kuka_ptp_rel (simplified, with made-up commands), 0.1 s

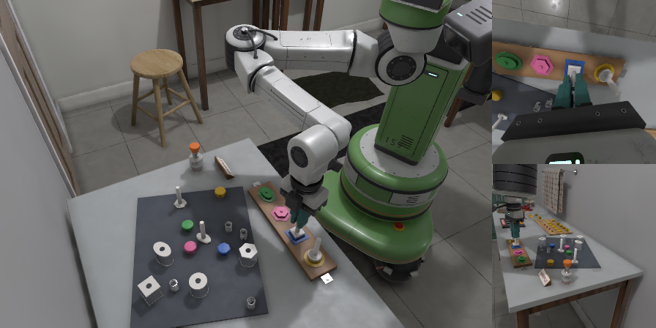R joints 60 91 -100 140 83 -83 84, 706 1 78, 0 0 -100, 7 100 0, 10. Torso joints 285. Base. Camera 1213 256 802, -55 -46 -70, -64 77 1

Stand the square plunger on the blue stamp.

PTP_REL {A1 -0.06, A2 0.07, A3 0.17, A4 -0.04, A5 0.18, A6 -0.05, A7 0.00}
GRIP(23.0)
